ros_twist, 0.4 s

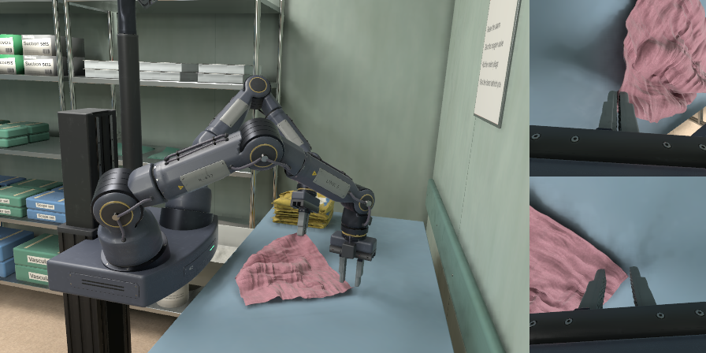R 570 62 874, 0 0 -100, 97 -22 0, 31. L 402 256 913, 0 -47 -88, -34 -83 44, 2. Base. Camera 615 -1033 1409, -25 94 -24, 96 26 3

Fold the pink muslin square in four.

right_twist: {linear: {x: 0.001, y: 0.000, z: -0.039}, angular: {x: -0.01, y: 0.01, z: 0.00}}
right_gripper: {position: 0.031}
left_twist: {linear: {x: 0.000, y: 0.000, z: 0.000}, angular: {x: 0.00, y: 0.00, z: 0.00}}
left_gripper: {position: 0.005}
cmd_vel: {linear: {x: 0.000, y: 0.000}, angular: {z: 0.000}}
